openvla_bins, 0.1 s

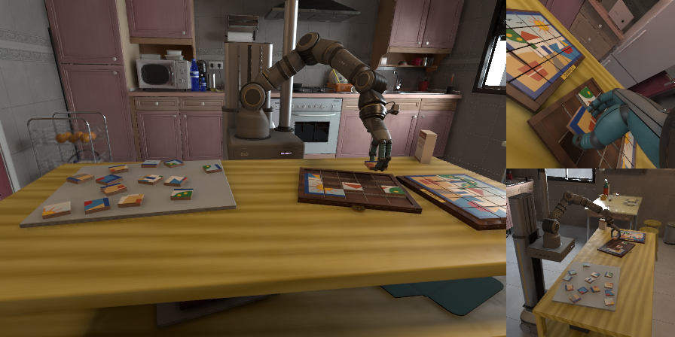R 323 -14 711, -2 92 39, -4 39 -92, 41, tips 12 11 105, 18 64 105, 3 64 105. Base. Camera 1095, 2 -94 -33

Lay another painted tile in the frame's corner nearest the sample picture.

132 131 130 128 133 130 84 128 128 128 128 128 128 128 128 128 128 128 128
